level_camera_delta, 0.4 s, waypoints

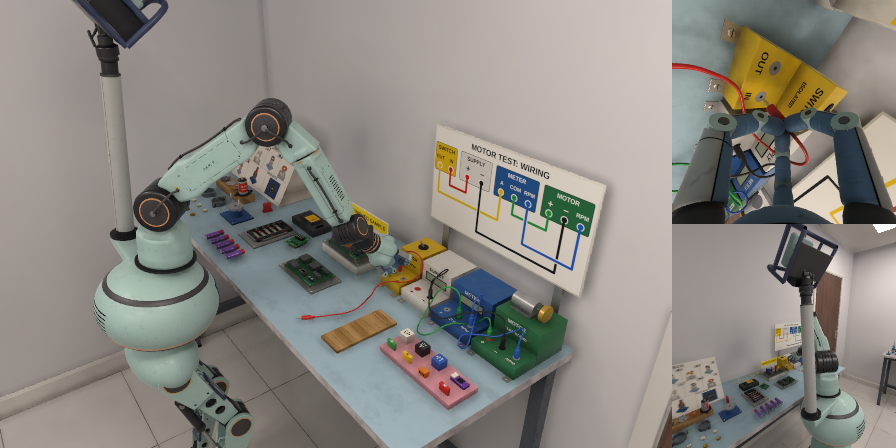R 173 905 1411, 59 69 42, 57 -72 38, 2, tips 0 -8 129, 9 4 132, -9 3 132. Base. Camera 998, -1 48 88, 100 2 0

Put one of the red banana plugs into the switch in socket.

R505508500500500500498t500502500i492497494m509497494
